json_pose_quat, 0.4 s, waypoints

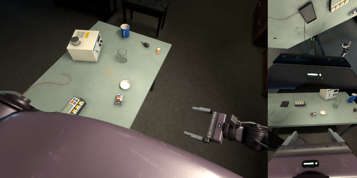R 358 -148 1068, 12 83 -54, 99 -9 8, 110. L 26 692 1075, -8 -73 -67, 81 -44 38, 15. Base. Camera 113 27 1638, 46 18 -87, 37 -93 0
{"right": {"position": [0.358, -0.148, 1.068], "rotation": [0.297, -0.635, -0.605, -0.377], "gripper": 0.110}, "left": {"position": [0.026, 0.692, 1.075], "rotation": [0.340, 0.821, 0.403, -0.218], "gripper": 0.015}, "base": [0.000, 0.000, 0.000]}

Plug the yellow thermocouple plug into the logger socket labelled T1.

{"right": {"position": [0.359, -0.148, 1.025], "rotation": [0.298, -0.635, -0.605, -0.377]}, "left": {"position": [0.028, 0.692, 1.033], "rotation": [0.340, 0.822, 0.403, -0.218], "gripper": 0.000}}
